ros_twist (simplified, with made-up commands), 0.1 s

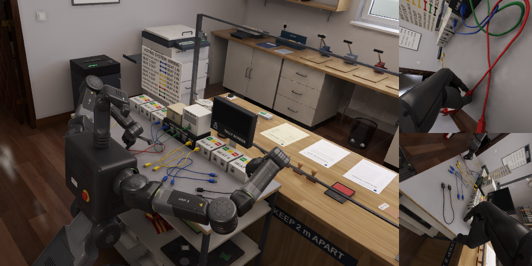R 507 -399 1072, 34 0 -94, 0 100 0, 20, tips 15 22 125, 15 71 126, 7 44 75, -10 40 66, -21 39 60. L 359 374 877, -29 32 -90, -73 -68 -1, 1, tips 15 -35 125, 15 -58 127, 6 -43 74, -10 -40 66, -21 -39 60. Base. Camera -513 -1056 1941, 62 62 -49, 74 -67 9

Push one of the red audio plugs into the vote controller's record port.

right_twist: {linear: {x: 0.000, y: 0.000, z: 0.000}, angular: {x: 0.00, y: 0.00, z: 0.00}}
right_gripper: {position: 0.021}
right_thumb: {thumb_x: 0.000, thumb_y: 0.000, thumb_z: 0.000}
right_index: {index_x: 0.000, index_y: 0.000, index_z: 0.000}
right_middle: {middle_x: 0.000, middle_y: 0.000, middle_z: 0.000}
right_ring: {ring_x: 0.000, ring_y: 0.000, ring_z: 0.000}
right_little: {little_x: 0.000, little_y: 0.000, little_z: 0.000}
left_twist: {linear: {x: 0.014, y: -0.006, z: 0.080}, angular: {x: 0.00, y: 0.00, z: 0.00}}
left_gripper: {position: 0.000}
left_thumb: {thumb_x: 0.009, thumb_y: -0.069, thumb_z: -0.027}
left_index: {index_x: 0.013, index_y: 0.059, index_z: -0.022}
left_middle: {middle_x: -0.002, middle_y: 0.001, middle_z: -0.023}
left_ring: {ring_x: 0.000, ring_y: 0.000, ring_z: -0.026}
left_little: {little_x: 0.000, little_y: 0.000, little_z: -0.020}
cmd_vel: {linear: {x: 0.000, y: 0.000}, angular: {z: 0.00}}
